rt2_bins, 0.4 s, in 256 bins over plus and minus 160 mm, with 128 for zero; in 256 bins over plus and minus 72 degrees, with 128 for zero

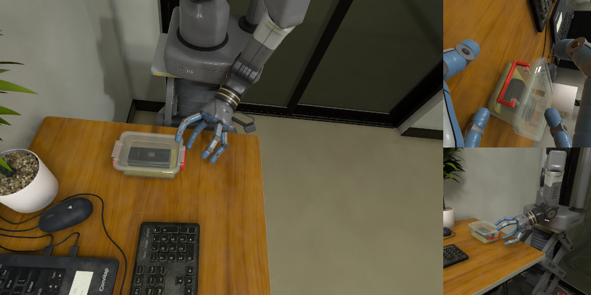R 350 12 56, 77 -44 -47, -12 -81 57, 89, tips 0 -52 123, 51 0 123, 0 51 123, -51 0 123. Camera 688 14 582, -55 9 -83, -2 99 12

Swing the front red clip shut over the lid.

0 144 120 121 128 129 139 75 128 128 128 128 128 128 128 128 128 128 128 128
